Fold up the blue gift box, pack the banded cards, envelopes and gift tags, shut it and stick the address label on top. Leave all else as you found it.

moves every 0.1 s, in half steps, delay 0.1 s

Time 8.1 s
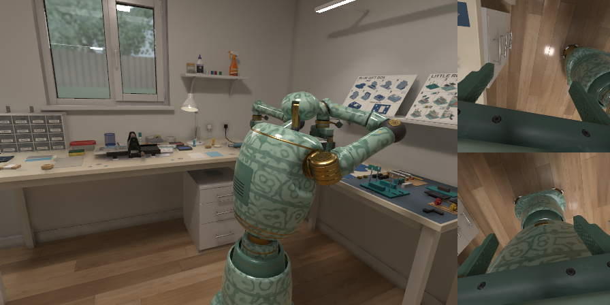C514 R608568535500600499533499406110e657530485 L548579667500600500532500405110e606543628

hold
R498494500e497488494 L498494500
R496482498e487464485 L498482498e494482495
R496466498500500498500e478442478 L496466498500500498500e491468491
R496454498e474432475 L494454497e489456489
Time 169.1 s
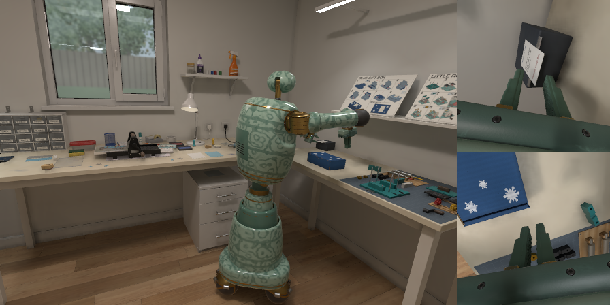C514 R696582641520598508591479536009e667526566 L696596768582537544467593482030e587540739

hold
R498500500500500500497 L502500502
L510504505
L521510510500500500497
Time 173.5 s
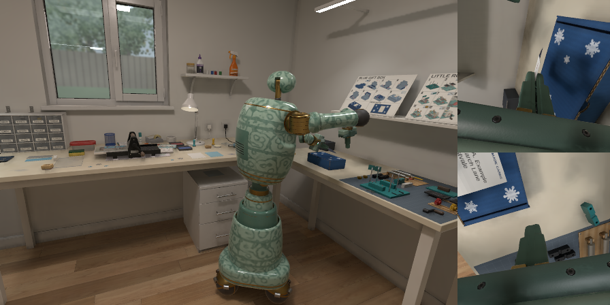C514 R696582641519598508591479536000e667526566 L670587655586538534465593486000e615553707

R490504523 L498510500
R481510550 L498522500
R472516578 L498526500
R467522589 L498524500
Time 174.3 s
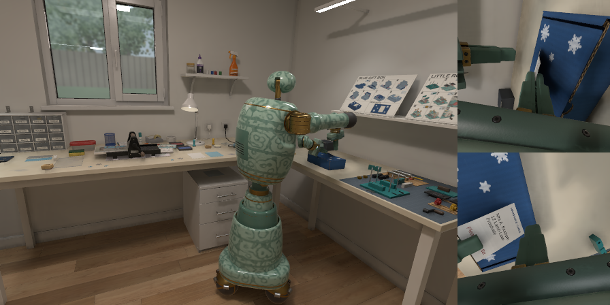C514 R686593663519598507591480536000e663531587 L669595655586538534465593486000e614557706

R490540497 L492520495e501506494
R494530495 L492516497
R496522498 L494508499
R498514500
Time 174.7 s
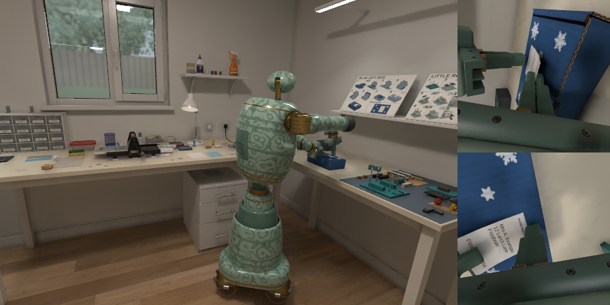C514 R684602663519598508591479536000e662537588 L668599654586538534465593486000e614559705

R500506500
hold
hold
L498496498500500500513
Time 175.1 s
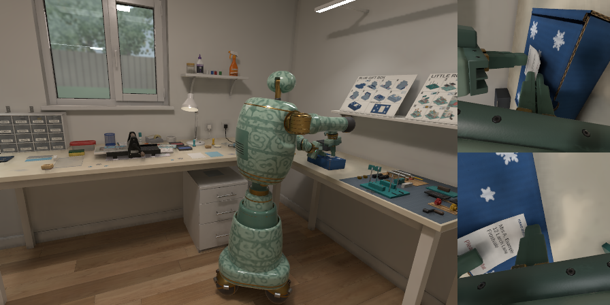C514 R684603663519598508591479536000e662538588 L668600654586538534465593486000e614559705

L494492497
L477490490
L457496484
L446512479
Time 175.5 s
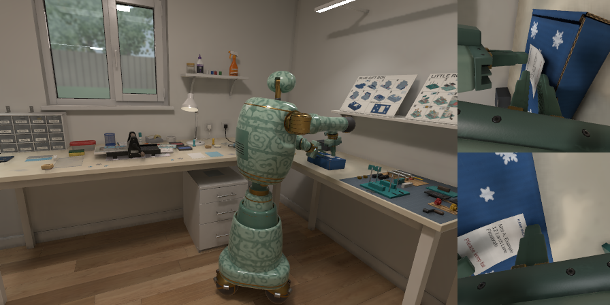C514 R685603663519598508591479536000e662538588 L665598653586538534465593486013e613560705

L450528481e481554484
R500506500 L477536490
R500508500 L504532502
L510520505
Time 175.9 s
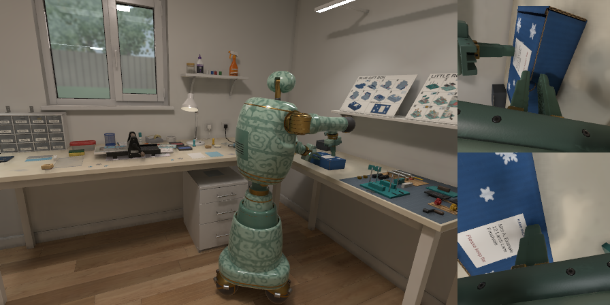C514 R685603663520598508591479536000e663538588 L657604650586537534465593486013e610570703

R496508500 L506506503
R482508494
R467508489e505490486
R451510483
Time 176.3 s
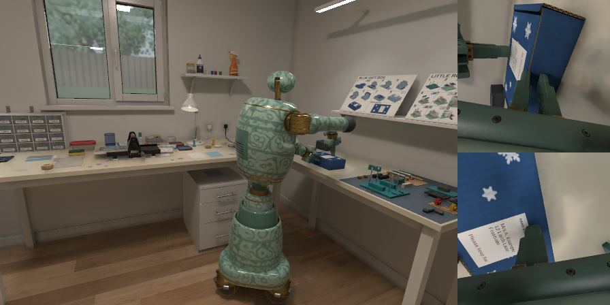C514 R683602662520598508591478535000e663538587 L658606650586537534465593486013e610569703

R444510478
R444510478
R450508481
R455508484
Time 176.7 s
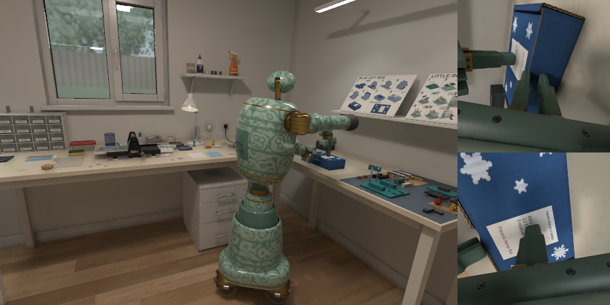C514 R673603659521597509591477535000e664535583 L658606650586537534465593486013e610569703

R463508486
R475506491
hold
hold
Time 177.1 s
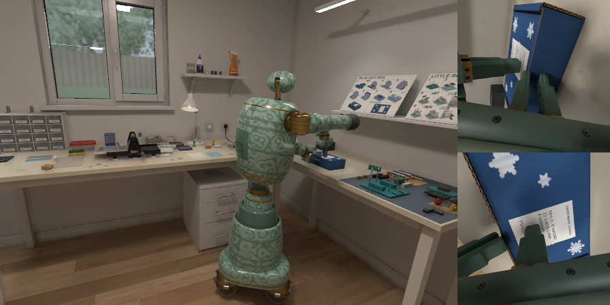C514 R668603656520598508591478535000e665533582 L658606650586537534465593486013e610569703

hold
R490506495
R486510495
R486510495
R488506497 L500498502502500500503
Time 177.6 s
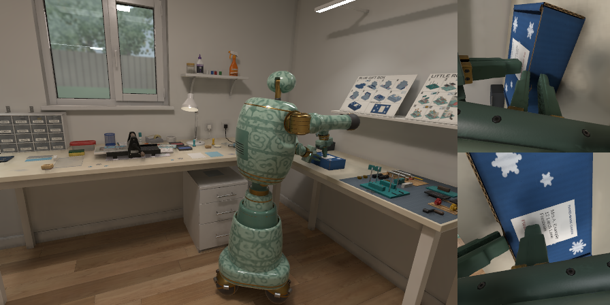C514 R667603656521598508591478535000e665533582 L658606650586537534465593486013e610569703

R494484497 L487484513500500502503
R502456496498500502516 L473464526498500504516
R512428479 L471450547495500512500e480472558
R519422454500500500532 L473446566492500519519e478442578
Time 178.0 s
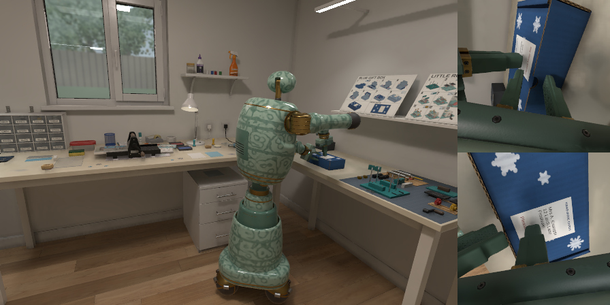C514 R667600655520598508591479536009e665531581 L656602653586539533464592486032e608570706

R523434428 L478444578491500525500e469424587
R523448412500500502526 L478446580491498527519e459420590
R522454404 L478446582489498529500
R519456405500500500512 L480446578489500527510
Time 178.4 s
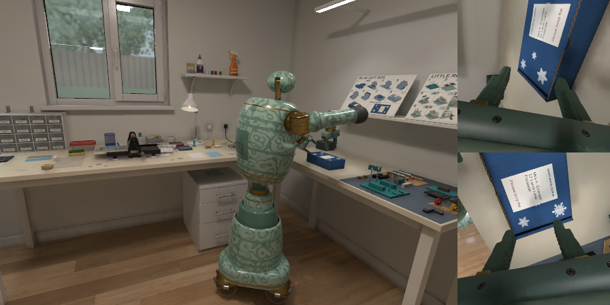C514 R671586642520598508591479536067e667522566 L650591669578555530449584480070e602555724

R516464421498500500500 L484454565490500521500
R512474443 L487466547492498515500
R507486471 L493484525
L497494508500500502500
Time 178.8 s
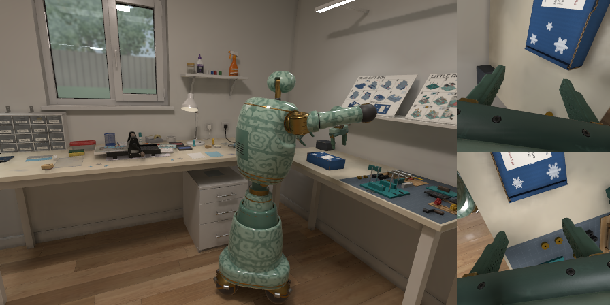C514 R675578626520598508591479536079e666518549 L647581682568569526436573475080e589543738

R500498498
hold
hold
hold
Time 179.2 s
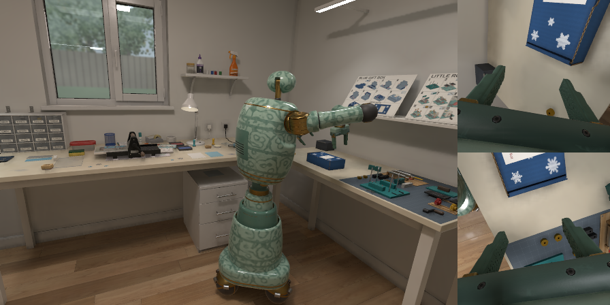C514 R675577624519598508591479536079e665517548 L646581683567569526435572475080e588542738

R500500500 L500500500
hold
hold
hold
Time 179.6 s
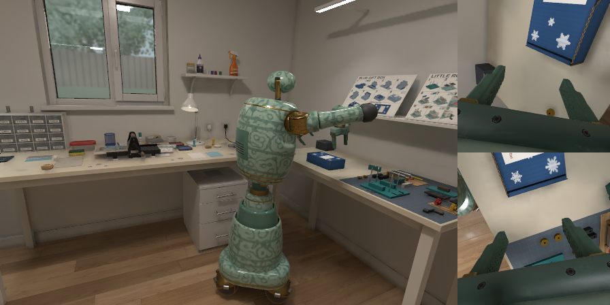C514 R675577624519598508591479536079e665517548 L646581683567569526435572475080e588542738

hold
hold
hold
hold
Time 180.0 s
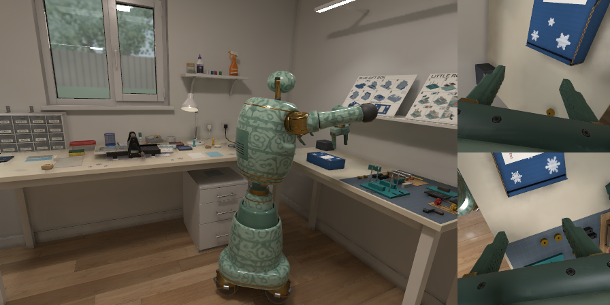C514 R675577624519598508591479536079e665518548 L646581683567569526435572475080e588542738

done
